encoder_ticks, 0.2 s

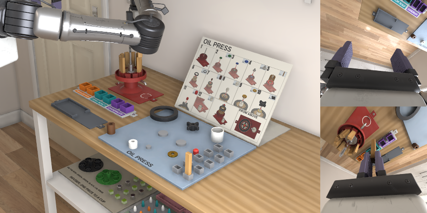R joints 70 49 -61 93 78 -104 88, 560 -323 284, 0 0 -100, -75 -66 0, 11. L joints 98 13 -81 113 101 -97 94, 379 -30 388, 0 0 -100, -12 -99 0, 94. Torso joints 461. Base. Camera -989 -1202 837, 80 41 -44, 46 -89 1
2846,2606,1356,3108,2930,860,3047,11,3165,2201,1124,3331,3202,945,3114,94,461,0,0,2048

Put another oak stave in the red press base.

2871,2517,1335,3018,2903,863,2983,0,3165,2202,1124,3332,3202,946,3114,94,461,0,0,2048
